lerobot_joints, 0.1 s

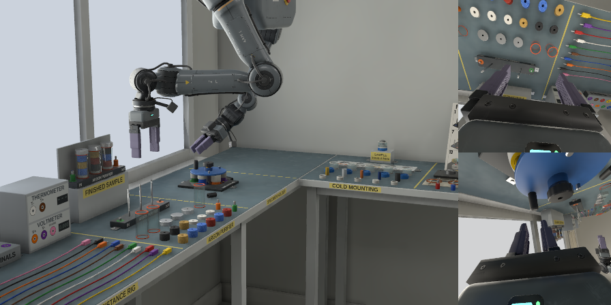R joints 36 56 -114 81 26 21 49, 340 -251 135, 42 72 -55, -87 50 0, 27. L joints -34 -8 16 130 29 -95 -46, 200 350 246, 0 0 -100, 0 100 0, 94. Torso joints 708. Base. Camera -930 2206 662, 41 -89 -19, -91 -42 -1
{"right_j1.pos": 36.1, "right_j2.pos": 56.5, "right_j3.pos": -114.1, "right_j4.pos": 81.3, "right_j5.pos": 25.9, "right_j6.pos": 20.7, "right_j7.pos": 49.2, "right_grip.pos": 28, "left_j1.pos": -34.3, "left_j2.pos": -7.9, "left_j3.pos": 15.8, "left_j4.pos": 129.7, "left_j5.pos": 29.0, "left_j6.pos": -95.4, "left_j7.pos": -46.3, "left_grip.pos": 100, "t1.pos": 708.5, "forward.pos": 0.0, "left.pos": 0.0, "turn_left.pos": 0.0}

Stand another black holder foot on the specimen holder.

{"right_j1.pos": 32.8, "right_j2.pos": 60.0, "right_j3.pos": -110.6, "right_j4.pos": 94.1, "right_j5.pos": 27.0, "right_j6.pos": -1.2, "right_j7.pos": 52.2, "right_grip.pos": 28, "left_j1.pos": -34.4, "left_j2.pos": -7.8, "left_j3.pos": 15.8, "left_j4.pos": 129.7, "left_j5.pos": 29.0, "left_j6.pos": -95.4, "left_j7.pos": -46.3, "left_grip.pos": 100, "t1.pos": 708.5, "forward.pos": -0.2, "left.pos": -0.1, "turn_left.pos": 0.0}
